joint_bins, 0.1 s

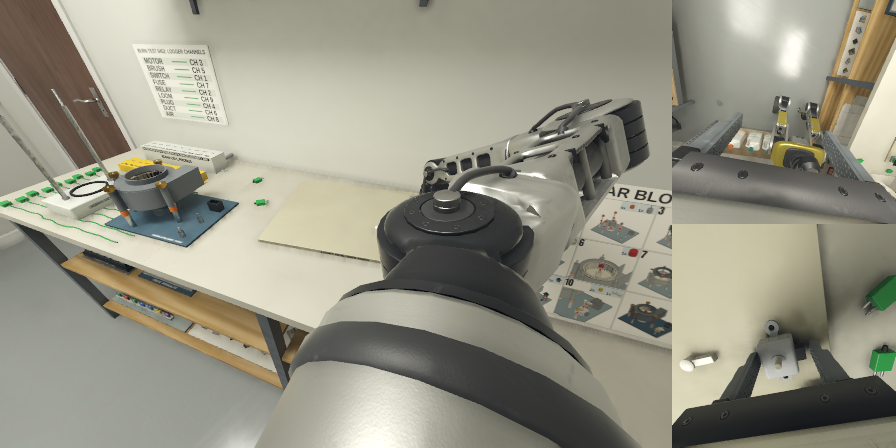R joints 76 123 -113 83 -76 57 35, 62 -671 28, 0 0 -100, -99 -16 0, 68. L joints 155 41 -110 105 -38 102 -119, 299 164 442, 0 0 -100, 0 -100 0, 110. Torso joints 407. Base. Head -66 38. Camera 75 -79 493, 32 -72 -61, -91 -41 0

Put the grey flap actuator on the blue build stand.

128 128 128 129 128 127 129 104 128 128 128 128 128 128 128 255 128 128 128 128 128 128
